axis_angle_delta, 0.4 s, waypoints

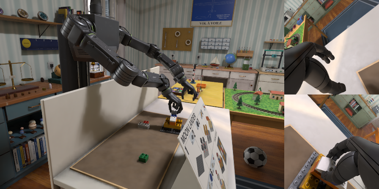R 517 84 107, -1 0 -100, 100 2 -1, 26, tips 12 19 105, 20 57 105, 6 58 105, -8 35 48, -18 34 43. L 578 251 150, 0 0 -100, -100 -5 0, 56, tips 13 -5 104, 20 -73 105, 5 -73 105, -9 -33 56, -18 -32 50. Base. Camera 644 -920 481, -30 91 -27, 95 32 3

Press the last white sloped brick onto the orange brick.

right position: 0.2 0.1 -0.3; rotation: 0.01 -0.21 -0.98 0.9; gripper: 1.1; thumb: 0.3 2.7 -0.9; index: -0.2 -1.5 -0.5; middle: -0.1 -1.3 -0.5; ring: 0.0 0.0 0.1; little: 0.1 0.0 0.0
left position: 0.0 0.0 0.0; gripper: 5.6; thumb: 0.0 0.0 0.0; index: 0.0 0.0 0.0; middle: 0.0 0.0 0.0; ring: 0.0 0.0 0.0; little: 0.0 0.0 0.0
base: 0.0 0.0 0.0
